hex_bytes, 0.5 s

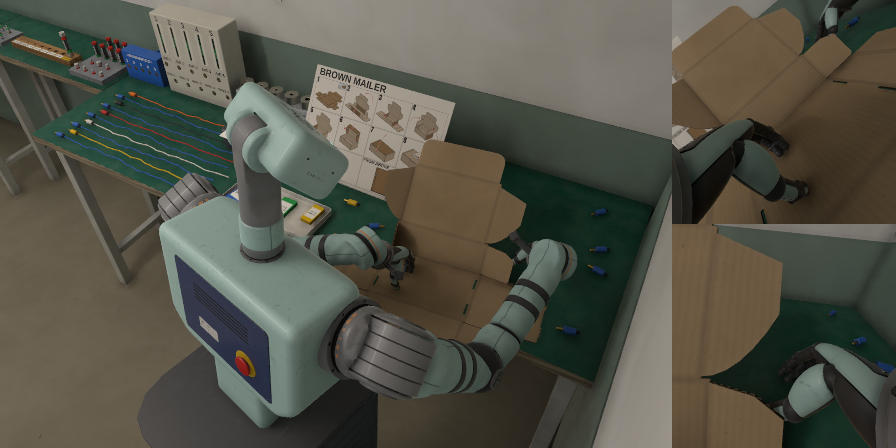R 373 1012 900, -49 80 35, 72 14 68, 39, tips 13 13 105, 17 65 106, 3 65 106. L 105 1021 863, 15 99 -8, -55 2 -84, 46, tips 13 -10 105, 18 -69 105, 4 -68 104. Base. Camera 1037, -4 70 72, 100 5 0

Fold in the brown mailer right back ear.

7F969E7F78D6ABE72F82C8047F87FA8008008008008008008008008008008008006A58008008008008008007FF7F2814800800800
